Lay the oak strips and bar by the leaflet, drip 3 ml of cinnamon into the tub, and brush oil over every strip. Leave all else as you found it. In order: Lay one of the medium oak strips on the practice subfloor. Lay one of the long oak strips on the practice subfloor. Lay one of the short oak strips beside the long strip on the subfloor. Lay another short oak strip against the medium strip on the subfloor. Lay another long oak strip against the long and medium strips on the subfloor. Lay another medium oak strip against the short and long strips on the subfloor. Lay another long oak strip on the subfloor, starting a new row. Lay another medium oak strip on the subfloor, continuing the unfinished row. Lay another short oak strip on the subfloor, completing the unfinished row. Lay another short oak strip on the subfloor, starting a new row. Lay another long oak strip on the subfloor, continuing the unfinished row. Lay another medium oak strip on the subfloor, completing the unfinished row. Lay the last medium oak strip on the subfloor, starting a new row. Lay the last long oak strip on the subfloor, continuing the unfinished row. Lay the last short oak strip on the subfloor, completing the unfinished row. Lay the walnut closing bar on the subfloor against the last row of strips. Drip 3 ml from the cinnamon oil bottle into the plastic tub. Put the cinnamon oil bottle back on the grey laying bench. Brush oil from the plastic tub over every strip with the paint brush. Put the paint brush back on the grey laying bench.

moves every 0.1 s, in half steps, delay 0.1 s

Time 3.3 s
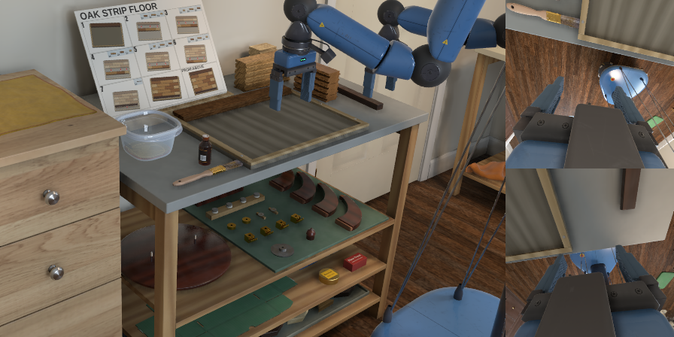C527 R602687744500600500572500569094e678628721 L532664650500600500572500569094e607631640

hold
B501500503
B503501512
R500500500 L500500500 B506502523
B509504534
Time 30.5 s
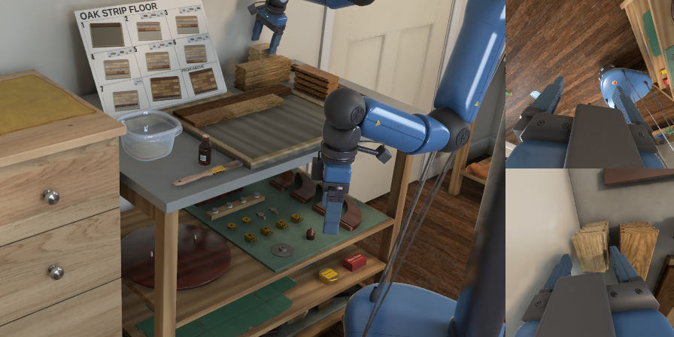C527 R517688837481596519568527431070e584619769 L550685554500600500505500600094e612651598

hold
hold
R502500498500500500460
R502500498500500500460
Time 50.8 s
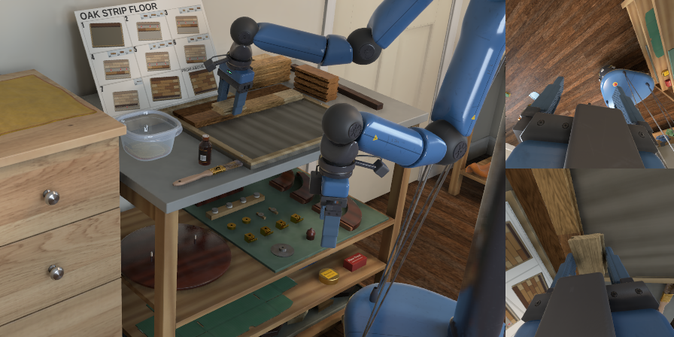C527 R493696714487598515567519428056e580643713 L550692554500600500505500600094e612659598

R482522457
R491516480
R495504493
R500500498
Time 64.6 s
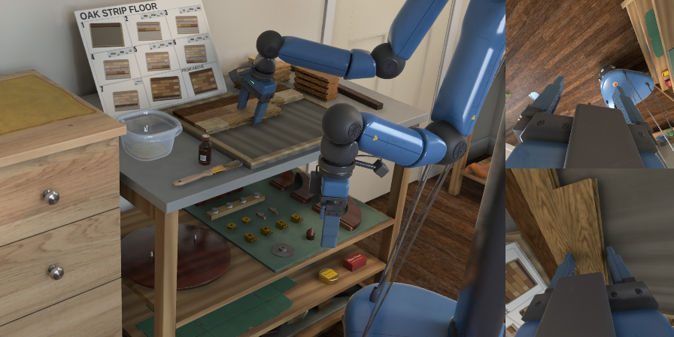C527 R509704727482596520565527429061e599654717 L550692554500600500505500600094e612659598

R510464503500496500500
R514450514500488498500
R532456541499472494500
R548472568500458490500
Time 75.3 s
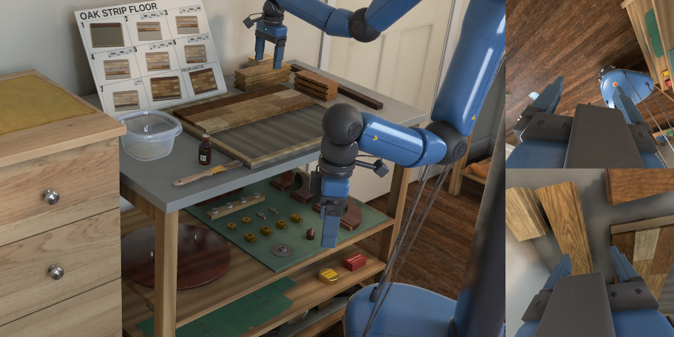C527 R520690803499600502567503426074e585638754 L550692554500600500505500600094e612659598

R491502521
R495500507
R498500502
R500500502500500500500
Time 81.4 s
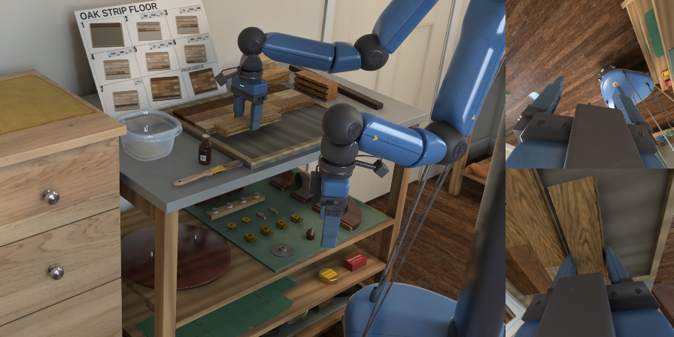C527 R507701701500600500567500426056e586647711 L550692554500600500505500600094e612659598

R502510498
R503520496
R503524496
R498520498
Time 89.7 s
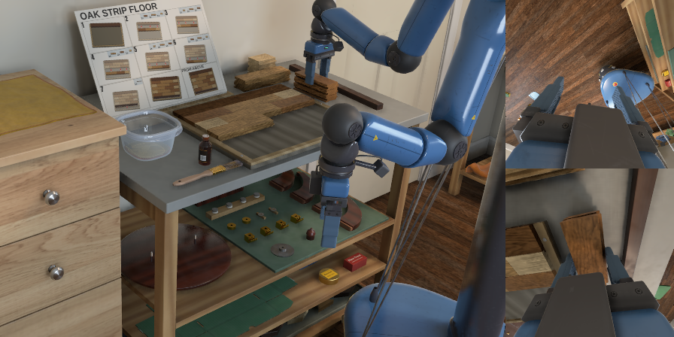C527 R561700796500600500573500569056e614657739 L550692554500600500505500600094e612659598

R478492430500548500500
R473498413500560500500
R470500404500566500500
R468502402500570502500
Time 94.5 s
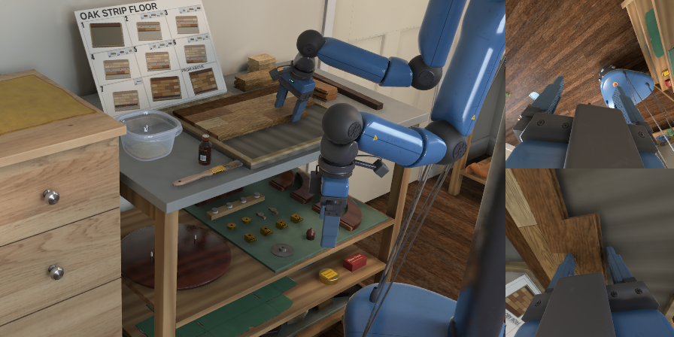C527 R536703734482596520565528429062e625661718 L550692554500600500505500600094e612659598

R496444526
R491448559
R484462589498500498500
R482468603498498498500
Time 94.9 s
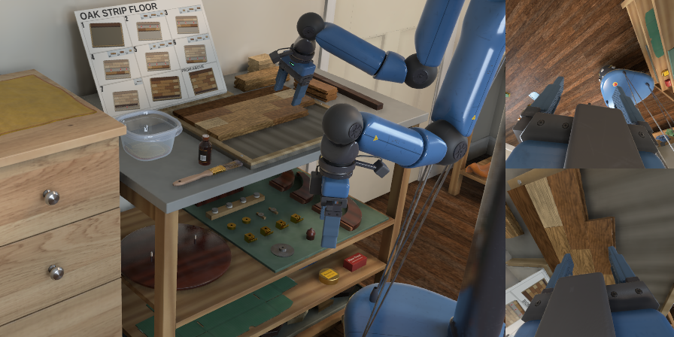C527 R535693743482596520565527429068e622660719 L550692554500600500505500600094e612659598

R482468604498498498500
R482468604
R482470604498500498500
R482472603498498498500
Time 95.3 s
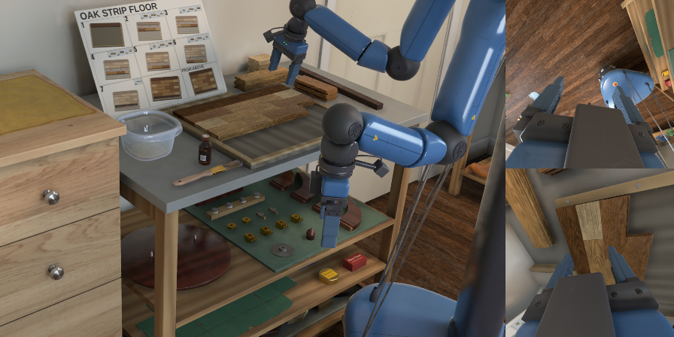C527 R530686766483597518566525429068e611658726 L550692554500600500505500600094e612659598

R482474604
R482476606500500498500
R482478604500500498500
R482480604498498500500
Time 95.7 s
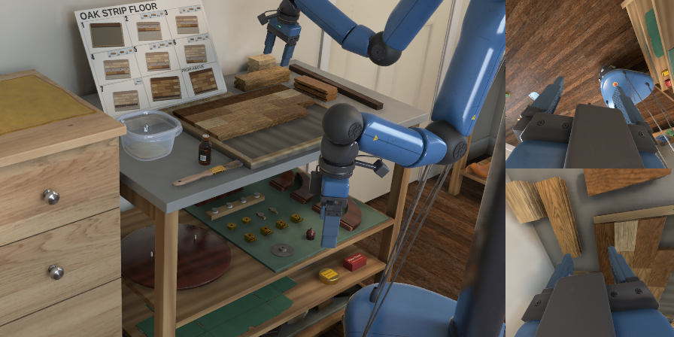C527 R526681790485597517567523430068e600652738 L550692554500600500505500600094e612659598

R484484607498498500500
R484484607500498498500
R482486606500498498500
R482488606
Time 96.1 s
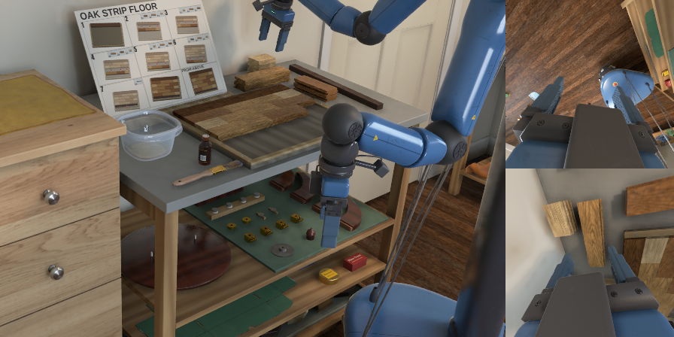C527 R522677813486598515569521430068e591642753 L550692554500600500505500600094e612659598

R482488603498500500500
R485488587
R488490565500500500500
R493496535
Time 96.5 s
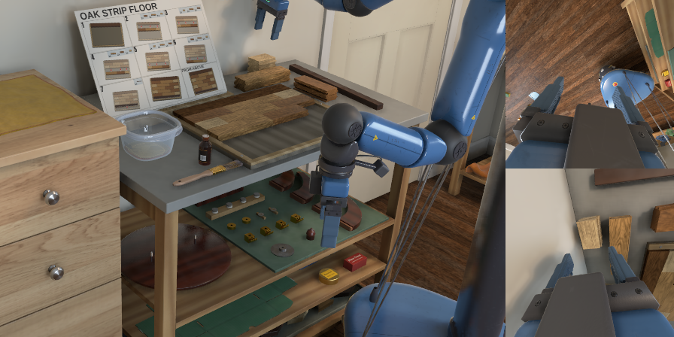C527 R518675834486598513569519430068e583626769 L550692554500600500505500600094e612659598

hold
hold
hold
hold
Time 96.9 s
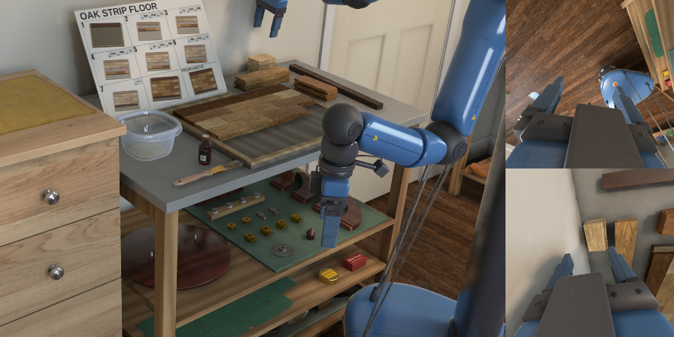C527 R518675837486598513569519430068e581622772 L550692554500600500505500600094e612659598

hold
R500504500 L500504500
R500516500e500516500 L500516500e500518500
R500534500e500534500 L502534500e500536500
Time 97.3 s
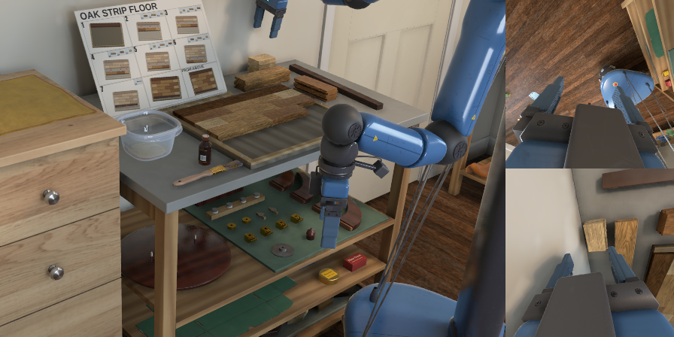C527 R518676837486598514569519430068e582622772 L550693554500600500505500600094e612659598

R500546500e500542500 L502546500e502544500
R500548500e500542500 L500548500e502542500
R500546500e500540500 L500546500e500540500
R500536500e500540500 L500536500e498540500
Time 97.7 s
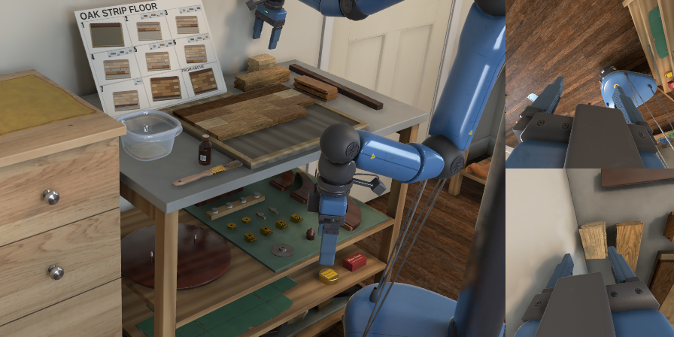C527 R518686837486598514569519430068e582630772 L550703554500600500505500600094e612667599

R500518500e498534500 L500520500e496534497
hold
hold
hold
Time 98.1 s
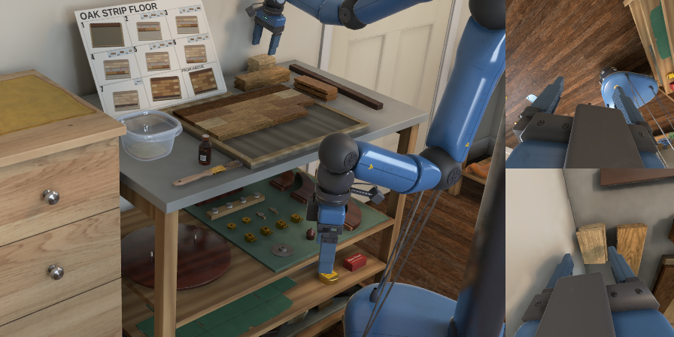C527 R518690837486598514569519430068e581637772 L550707554500600500505500600094e612674598

hold
hold
R500526498
R498548498500500498497
R500548498
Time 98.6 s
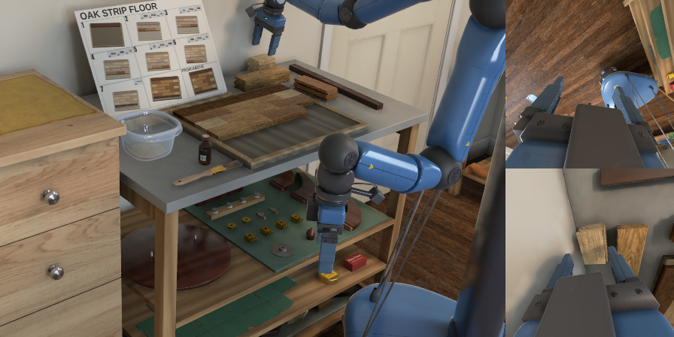C527 R518692837486598514569519430068e581637772 L550707554500600500505500600094e612674598

R500536502
R502522500
hold
hold
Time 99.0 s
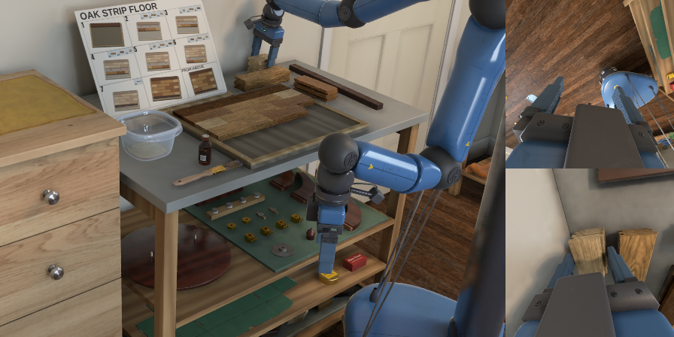C527 R518700837487598514569519430065e581636772 L550707554500600500505500600094e612674598

R500498500500500500460
R500500500500500500460
R500500500500500500490
R500500500500500500490
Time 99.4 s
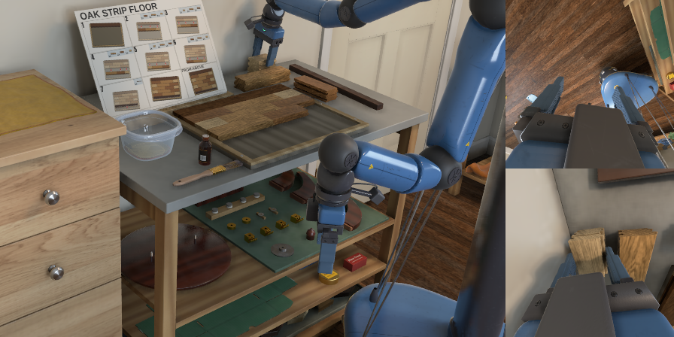C527 R518700837487598514569519430056e581636772 L550707554500600500505500600094e612674598

R500500500500500500490
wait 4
R507480483
R518464462
R532474436
R544492414
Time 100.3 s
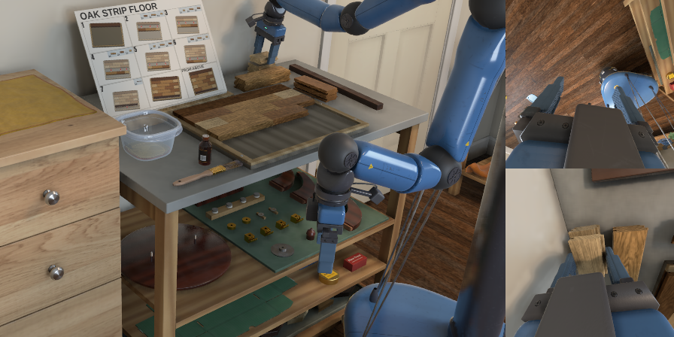C527 R519696833487598514569519430056e584642768 L550707554500600500505500600094e612674598

R550500400498502500500
R550502398
R548504398
R550504398
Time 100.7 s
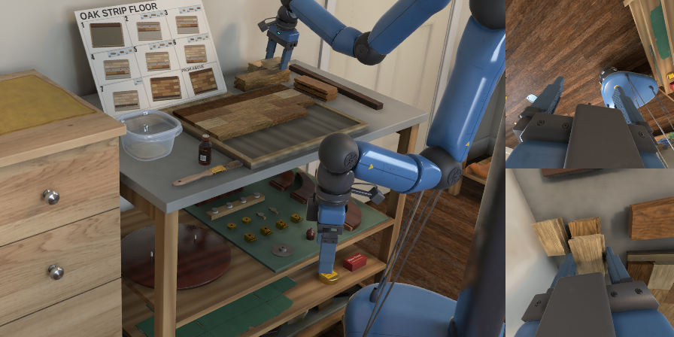C527 R530695813486598514568520430056e595660753 L550707554500600500505500600094e612674598

R550502398500502498500
R550502398
R550502398498502500500
R550504398
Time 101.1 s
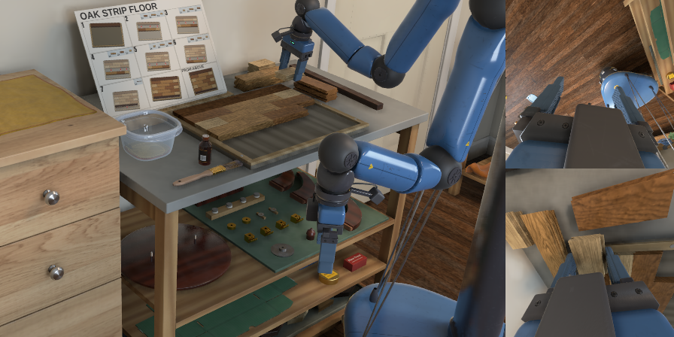C527 R540696790487598515568520429056e607670738 L550707554500600500505500600094e612674598

R550504398
R550504398
R550504400500502500500
R547506402
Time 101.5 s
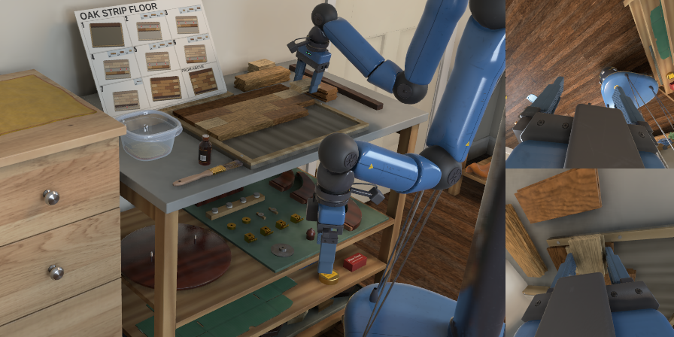C527 R551697768487598514567520429056e622675725 L550707554500600500505500600094e612674598

R538512423
R526520449
R512516474
R504508488498500500500
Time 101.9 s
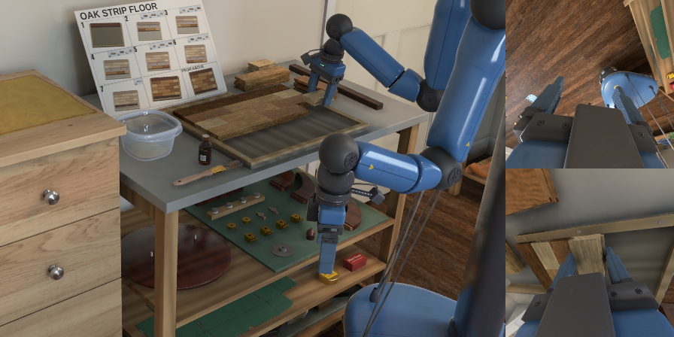C527 R560699752487598515567520428056e635676718 L550707554500600500505500600094e612674598

R503504496
hold
hold
hold
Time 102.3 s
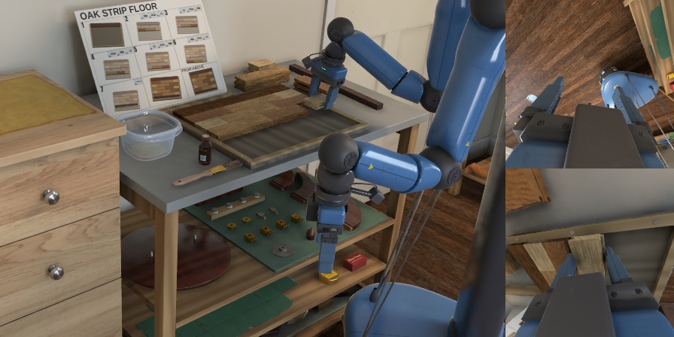C527 R561701750487598514567519428056e637676717 L550707554500600500505500600094e612674598

R498510500500500498500
R494518497
R491514495
R491508493
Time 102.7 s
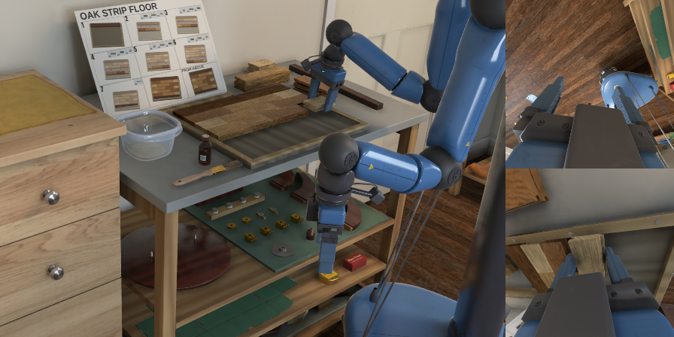C527 R560703750488598514567519428056e636676717 L550707554500600500505500600094e612674598

R495508495
R500510498
R502512500
R502510502500500500510
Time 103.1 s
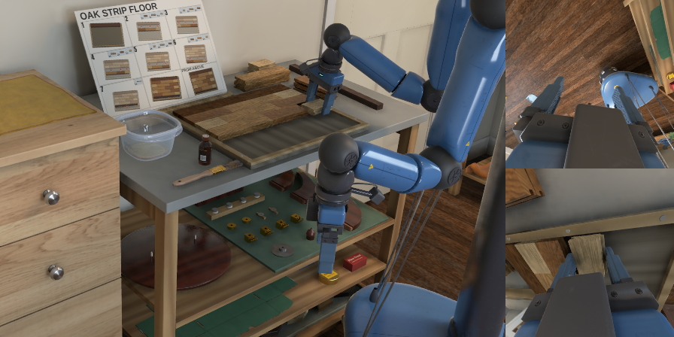C527 R559705749488598514567519428056e637676717 L550707554500600500505500600094e612674598

R500504502500500500505
R500500500
hold
hold
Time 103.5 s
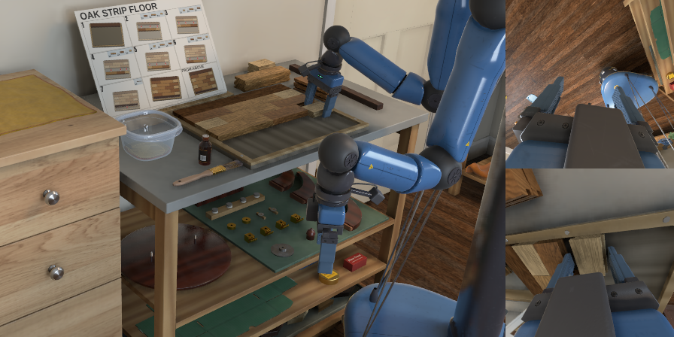C527 R559706749488598514567519428062e637676717 L550707554500600500505500600094e612674598

hold
R500500500502500500500
R500494502507500507500
R497488504512500514500
R493490507509500509500
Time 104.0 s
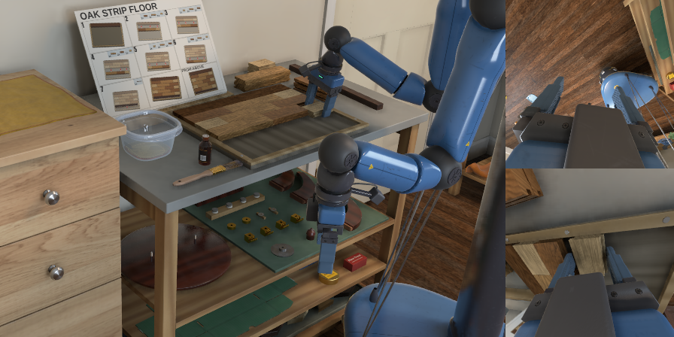C527 R559706749486598516566522428061e639676716 L550707554500600500505500600094e612674598

R488496510
R486500514
R486502514
R488500514
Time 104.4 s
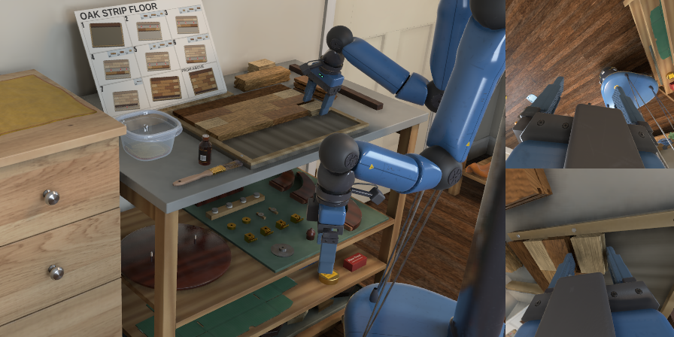C527 R557705751482596520565527429061e639676716 L550707554500600500505500600094e612674598

R490498513
R495498507
hold
hold
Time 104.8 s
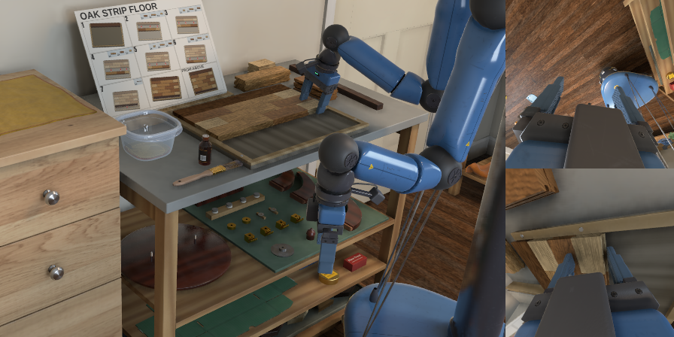C527 R555705753482596520565527429062e636676717 L550707554500600500505500600094e612674598

hold
R503500496
R507498491
R509492491
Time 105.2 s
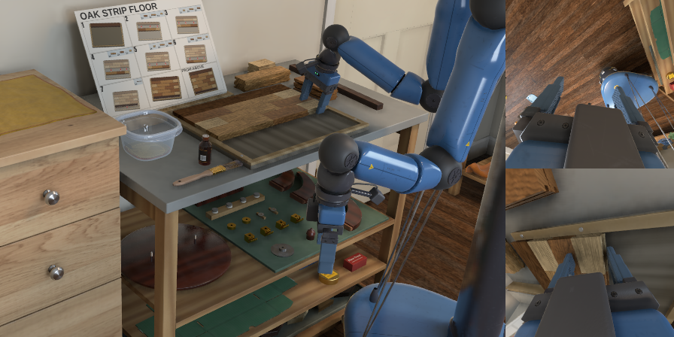C527 R555705753482596520565527429061e636676717 L550707554500600500505500600094e612674598

R507482495500500500506
R499464508
R488450526
R473464557
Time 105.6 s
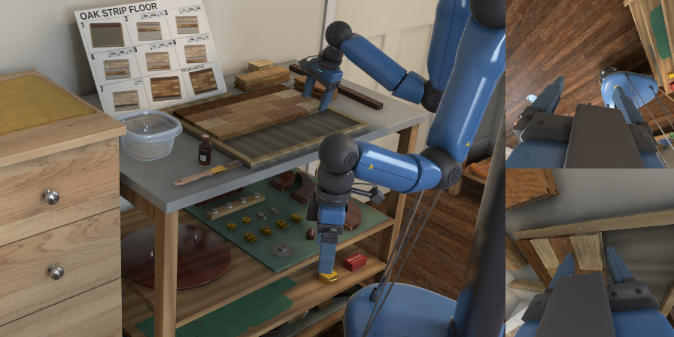C527 R556700753482596520565527429061e636676717 L550707554500600500505500600094e612674598

R461486585498498498500
R457496597
R457496599498500498500
R457496599498498498500
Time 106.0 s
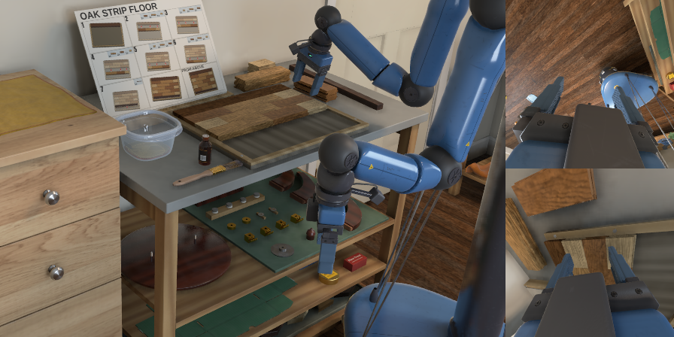C527 R548695769483597519566526430067e621675725 L550707554500600500505500600094e612674598

R457496599
R455496596498500500500
R455496598498500498500
R457498599
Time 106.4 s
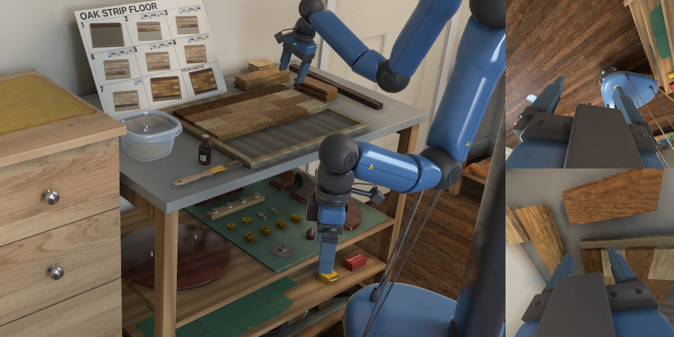C527 R538695791484597517567523430067e607670738 L550707554500600500505500600094e612674598

R455498598500498500500
R455498598498498500500
R457498597498498498500
R457498595
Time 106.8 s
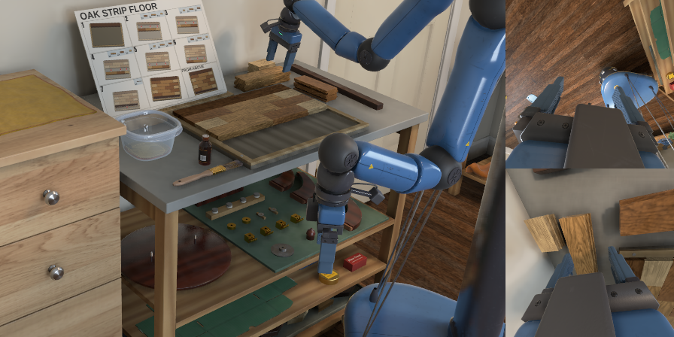C527 R529694813486598515568521430067e594659753 L550707554500600500505500600094e612674598

R458498593500500500500
R464502575500500500500
R473504555500498500500
R485504530
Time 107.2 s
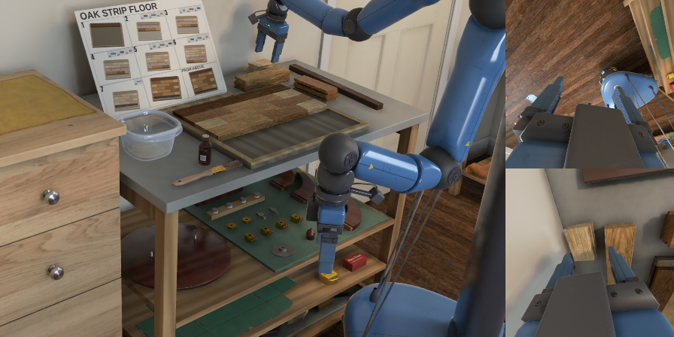C527 R520694833487598513569519430067e584642768 L550707554500600500505500600094e612674598

R494502511
hold
R498500500
hold
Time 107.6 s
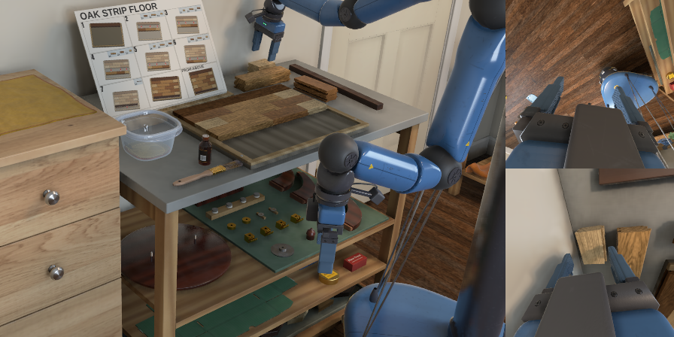C527 R518695837487598513570519431067e581637772 L550707554500600500505500600094e612674598

hold
hold
R500522500
R498542500500500500497
R498544500
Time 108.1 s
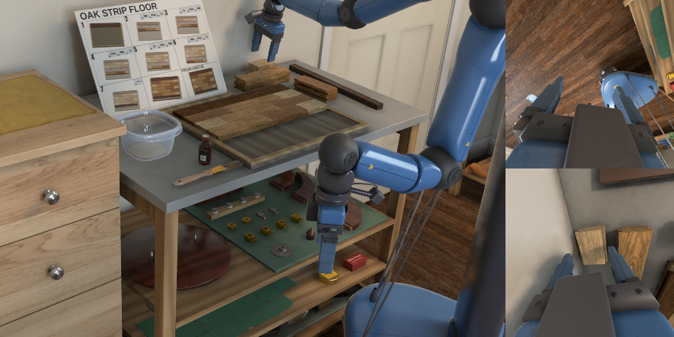C527 R518697837487598514570519431067e581636772 L550707554500600500505500600094e612674598

R500534502
R500518502
R500504500
hold
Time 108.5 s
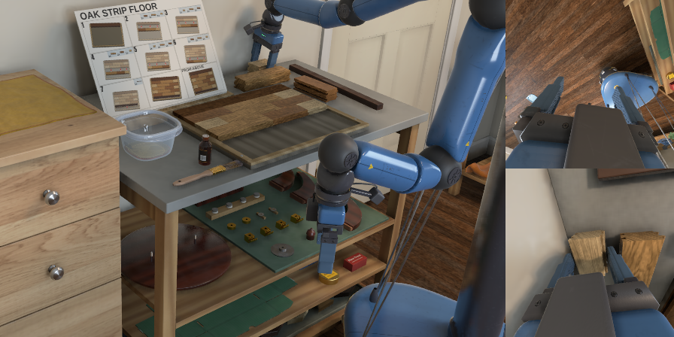C527 R517705837487598513570519431064e580634773 L550707554500600500505500600094e612674598

R502500498500498500460
R500500500500498500460
R500500500500500500490
R500500500500500500490
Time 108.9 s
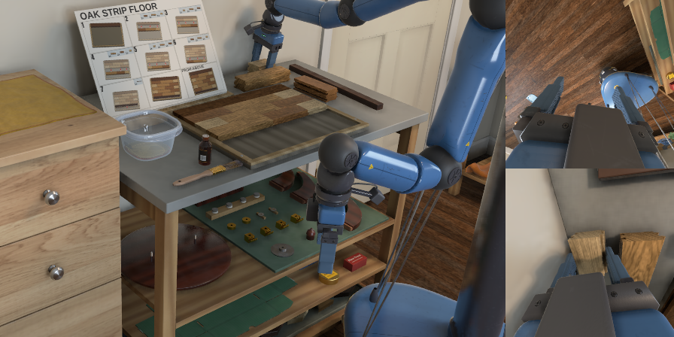C527 R517705837487598513570519431057e580635773 L550707554500600500505500600094e612674598

R500500500500500500490
hold
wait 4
R499468492
R499442480
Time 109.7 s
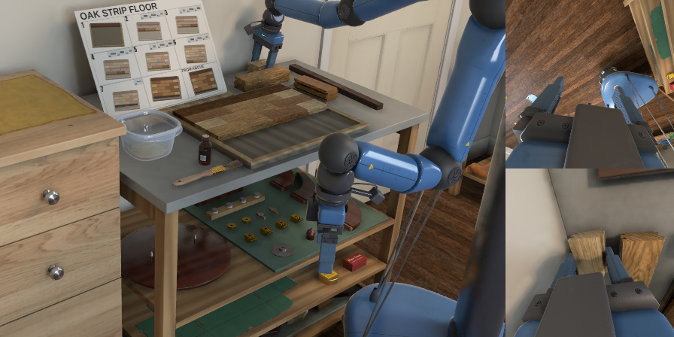C527 R517704837487598513570519431056e580635773 L550707554500600500505500600094e612674598

R497454443
R494480406
R493496390500502498500
R491500387
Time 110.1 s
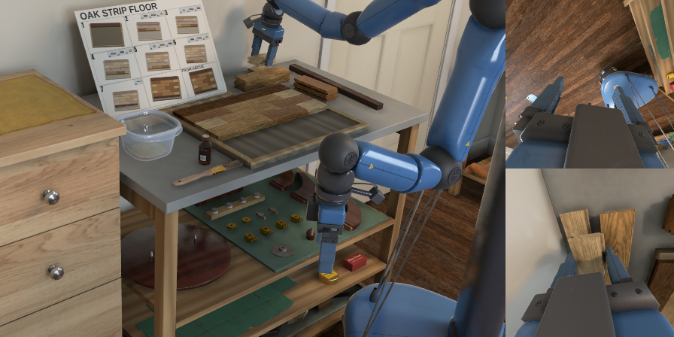C527 R516696822486598514570519431056e584646763 L550707554500600500505500600094e612674598

R491502387
R491502387
R493500388
R493500390498502500500
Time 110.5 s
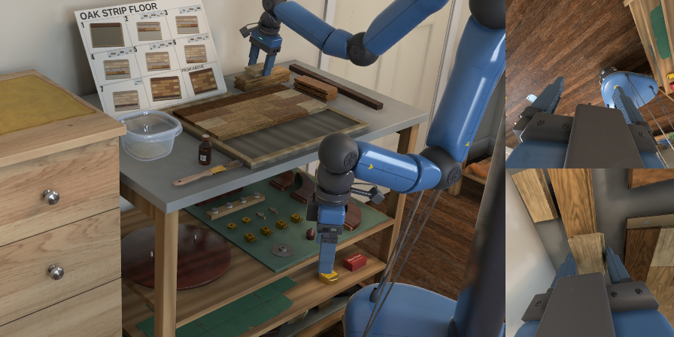C527 R514696797487598514569519431056e587657749 L550707554500600500505500600094e612674598

R491502389
R491502387
R493500390
R493500390500502500500
